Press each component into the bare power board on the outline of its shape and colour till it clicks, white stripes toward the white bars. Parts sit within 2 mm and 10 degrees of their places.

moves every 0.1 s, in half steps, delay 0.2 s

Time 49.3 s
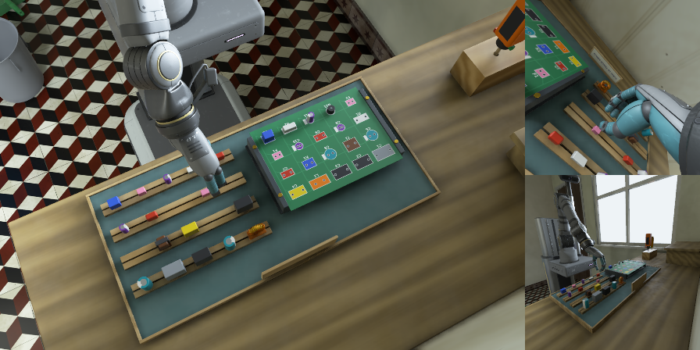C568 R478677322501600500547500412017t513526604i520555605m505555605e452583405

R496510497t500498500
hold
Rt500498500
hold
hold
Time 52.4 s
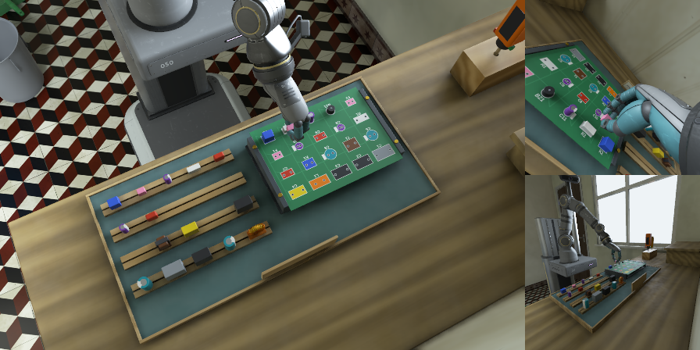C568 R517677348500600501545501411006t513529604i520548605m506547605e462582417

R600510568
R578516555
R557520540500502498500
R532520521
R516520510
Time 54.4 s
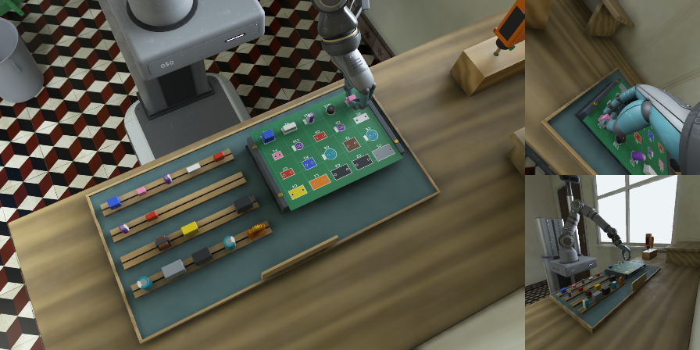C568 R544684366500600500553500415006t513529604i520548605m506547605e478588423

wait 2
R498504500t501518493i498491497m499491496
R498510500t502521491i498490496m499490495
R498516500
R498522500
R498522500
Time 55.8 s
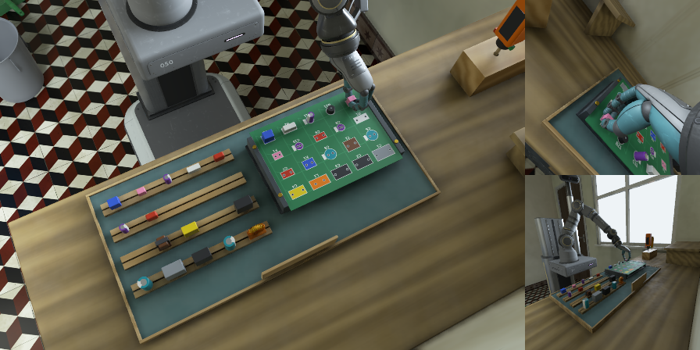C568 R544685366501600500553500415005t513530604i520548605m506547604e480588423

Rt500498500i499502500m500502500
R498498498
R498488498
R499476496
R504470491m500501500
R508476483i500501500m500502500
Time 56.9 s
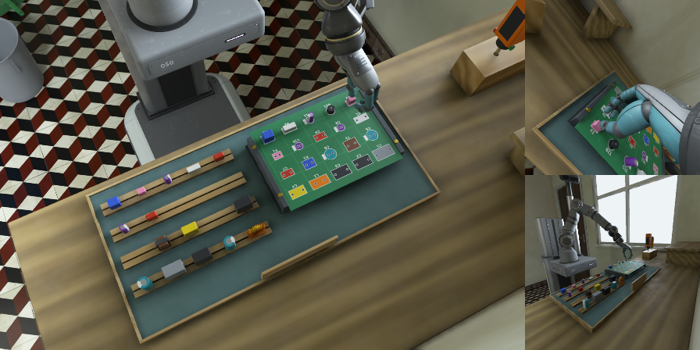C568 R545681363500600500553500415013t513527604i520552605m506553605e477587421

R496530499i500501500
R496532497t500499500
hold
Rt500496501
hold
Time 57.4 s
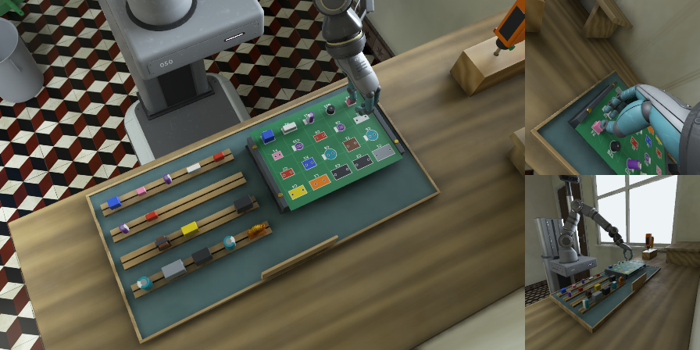C568 R546682363501600501553500415012t513528604i520553605m505553606e479588421

Rt500495502
hold
R499518496t500495503
R499500496t500494503
R484486489
R457476479t499494502
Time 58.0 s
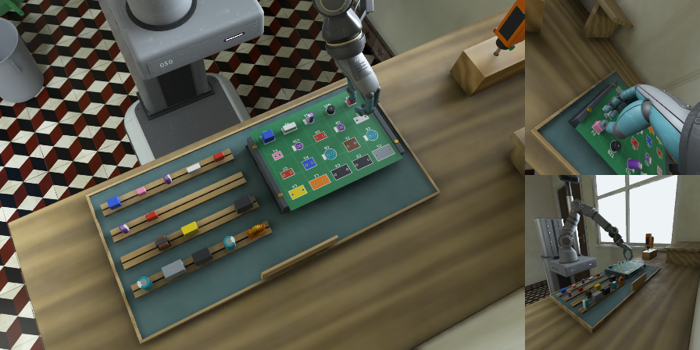C568 R546682363501600501553501415013t513528603i520553605m505553606e479588420

R423470468498502500500t499495501
R397472456t500501499
R378482446500504500500t500501499i500502501m500502500
R371488445t500502499
R367490444500504500500i500501500
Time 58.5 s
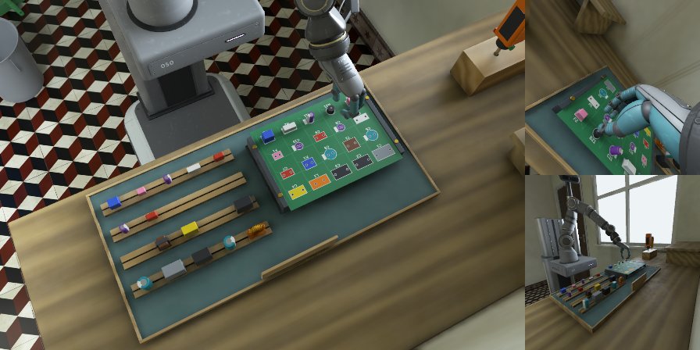C568 R536678359500600500553500415019t513522606i520553605m505553606e470585419

R367492444500504500500
R367494444
R369496444500504502500
R369496442500504502500
R369498442
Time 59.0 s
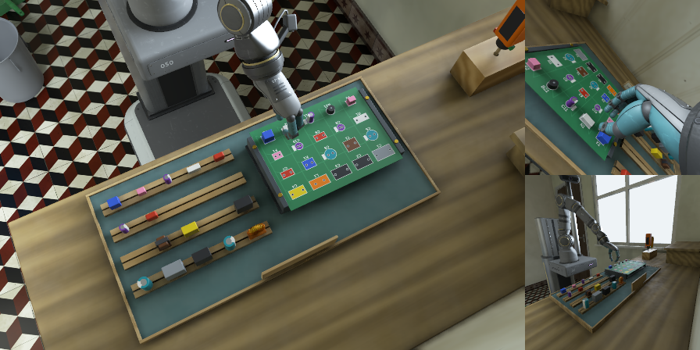C568 R508676347501600501550500414018t513524605i520555605m505555606e455581417

R367500442500502502500
R367502442500502502500
R369502442500504502500
R369502440498504500500e558510465
R373504443
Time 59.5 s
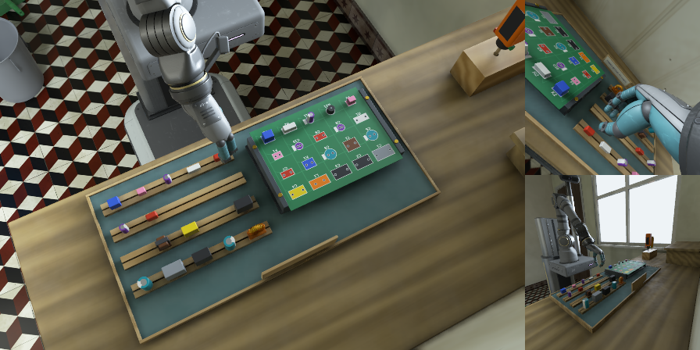C568 R480676336500600501548501412018t513524605i520555605m505555606e449581417

R381506445
R398508452498502502500
R418512463
R442514476
R466516485
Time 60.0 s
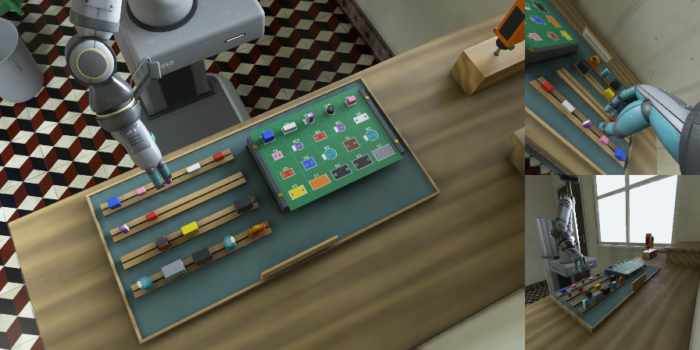C568 R455677324500600501546500411018t513524605i520555605m505555606e461584406

R483514492
R493512496
hold
R500504500
hold
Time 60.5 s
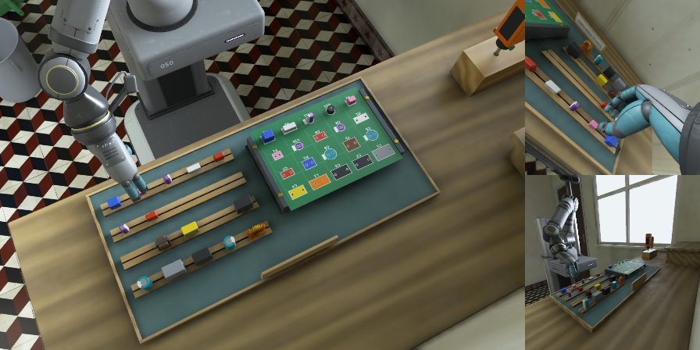C568 R447679321500600500546500411018t513524605i520555605m505555606e463587399

hold
hold
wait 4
R502514498
R502526498
R500540498
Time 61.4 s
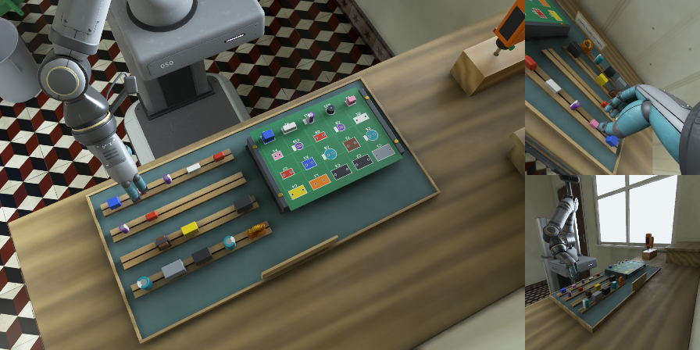C568 R447680321500600500546500411018t513524605i520555605m505555606e463587399

R498544498
R498542500
R500532500t500504500i500497500m500496500
R500520500t500506500i500495500m500494500e510512484
R500512500t500506500m500494500
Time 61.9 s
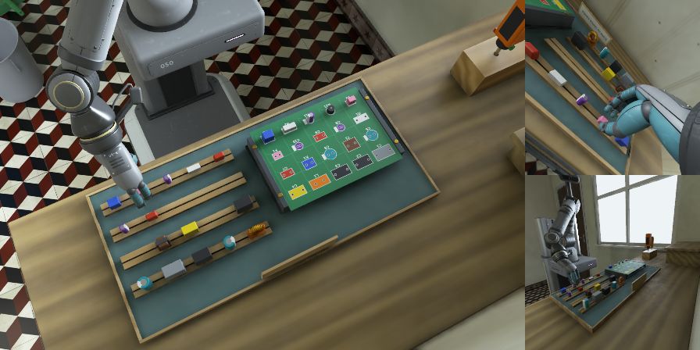C568 R447688321500600500545501411018t513524605i520554605m505555606e464590394

Rt500506500i500495500m500494500
R500500498t500501500i500495500m500494500
R500494498i500495500m500499499
R502486500t500508498i499498499m500497498
R520472504t501514495i499497498m500496497
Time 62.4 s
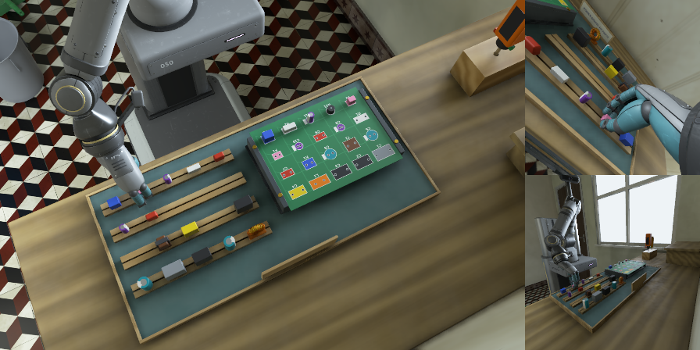C568 R447690321500600500546500411007t513528605i521548606m506548607e466592392

R541460510t501516494m499494497
R576458520t501512496i499496498
R601460527t501510497
R620468533
R628474535t499510497i499495499m500493497
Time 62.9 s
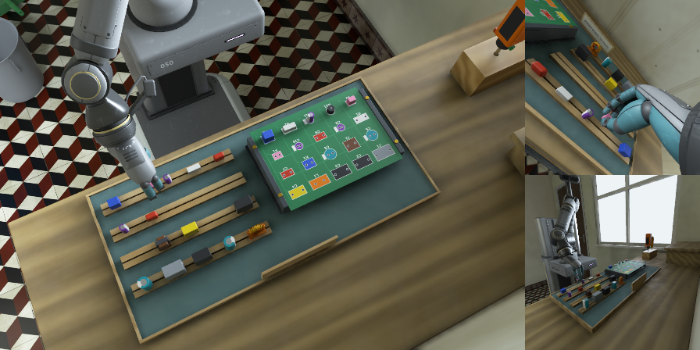C568 R455683323500600500546500411004t514532604i520548605m505548606e465588399

R632482535t499511496i498495498
R632484535500500498500t499512496i498494498m500492497e500492541
R632490535500502498500e519498535
R630492535t498512495e540504533
R622498531
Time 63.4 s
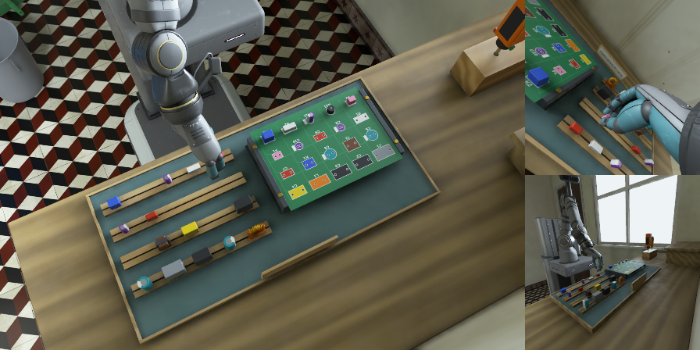C568 R482679331500600500545501411003t514532604i520548605m505548606e461583412

R608502529
R587508524
R564510517
R539514510t497510496i499495498m500493496
R522514504t497508498i499496499m500494497
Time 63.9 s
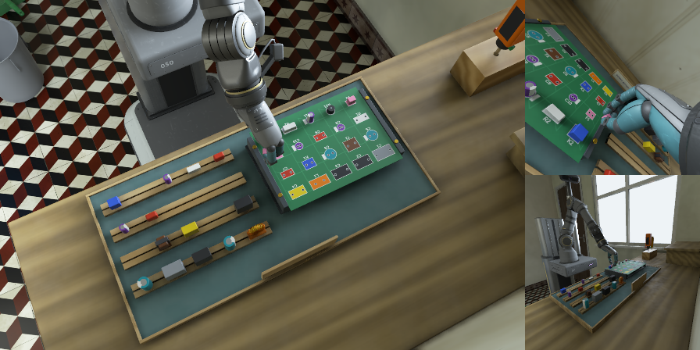C568 R505679337500600500545500410003t514532604i520548605m505548606e471585418

R508512502
R502508500t497509497
Ri500497499
hold
hold
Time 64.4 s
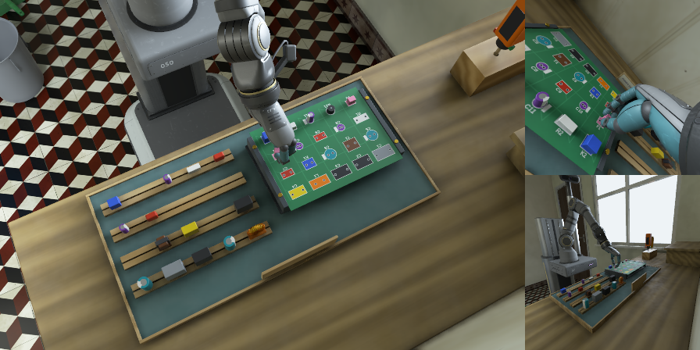C568 R509682338500600500545500410004t513531605i520547605m505547606e475586418

hold
hold
R498500498
hold
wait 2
R498502500500488500500
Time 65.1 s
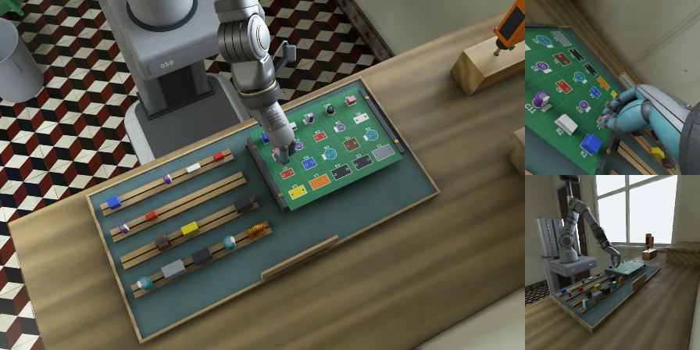C568 R509682338500600500545500411003t513531605i520547605m505548606e474586418

R498502500500476500500t496509497
R498500498500466500500
R498498498498462500500
R500498498498460498500
R500498500498460498500
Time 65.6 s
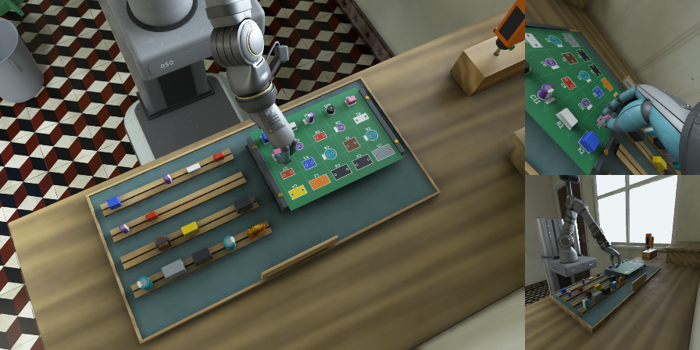C568 R509682338500600500556500417004t512531605i520547605m505548606e471585414

R500498500500460498500
R498500500500462500500
R498502500500472500500
R498506498
R498508498
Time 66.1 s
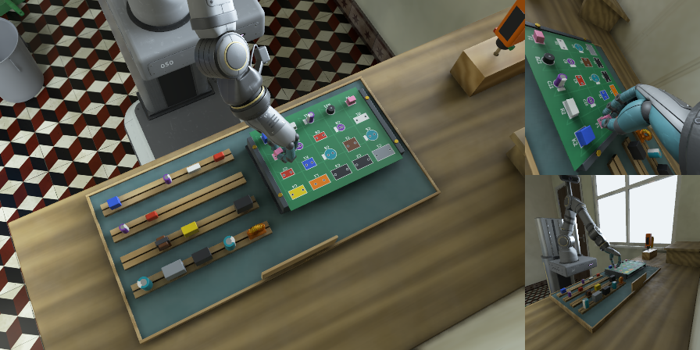C568 R509682338500600500577499436004t512531605i520547605m505548606e468585410

R500510500
R500510500
R498508500
R498508500
Rt499511496i499497499m500493497
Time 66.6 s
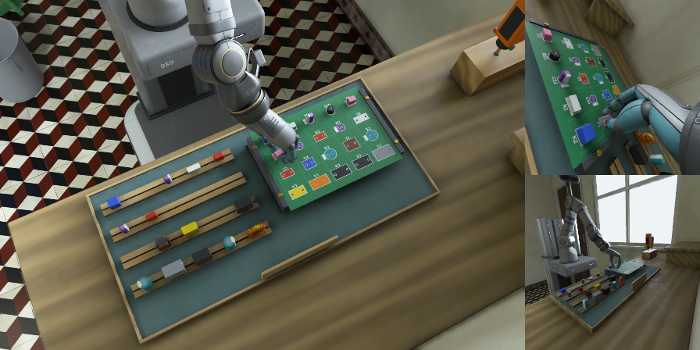C568 R509684338501600500580499440004t512531605i520547605m505548606e469586408

R498506498t499512495i499496498m500492496
Rt499513495
hold
Rt499512496
R498502500
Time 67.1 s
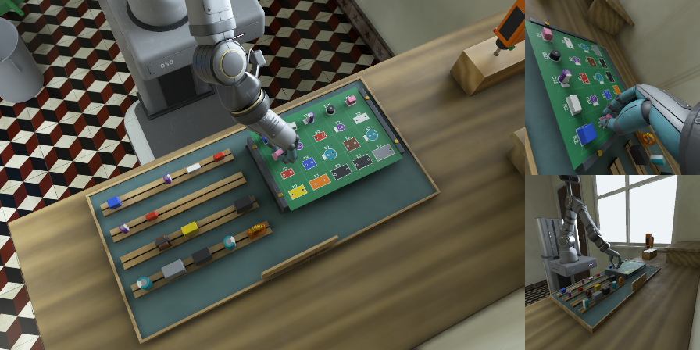C568 R509684338501600499580499440003t512532604i520547604m505548605e469586408

R498496500
R498494500503506496500
R498494498509514488500
R498496498511518486500t498508497i499498499m500494497
hold
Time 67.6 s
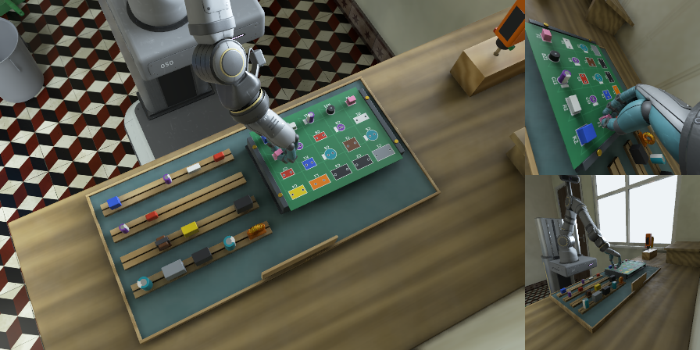C568 R509683338502600500579499438003t512532604i520547604m505548605e468586408

R500502500503506495500
R500506500
R500508500e510504500
R498508498
R498508500
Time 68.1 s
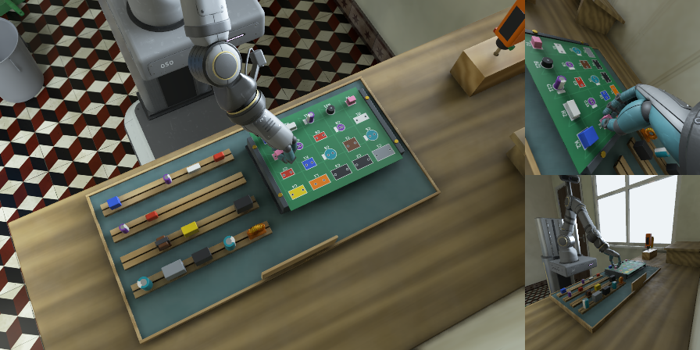C568 R509683338508600504574497433004t512531604i520547604m506548605e468586408

Rt499511496i499497499m499493497
Rt499512496i499496499m499492497
R498506498
hold
hold
